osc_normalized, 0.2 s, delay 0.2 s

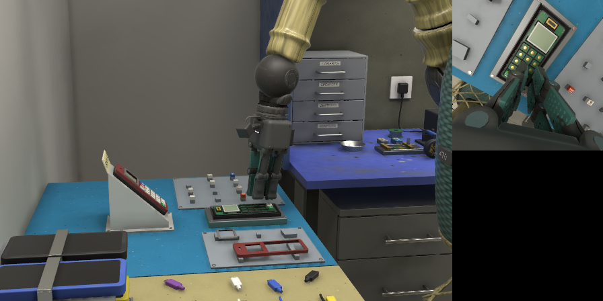R 547 -71 53, 12 4 -99, 32 -95 0, 11. Camera 753 1124 440, -11 -96 -25, -99 11 0

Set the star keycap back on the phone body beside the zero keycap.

[0.011, 0.005, -0.002, -0.017, 0.050, -0.137, 0.84]
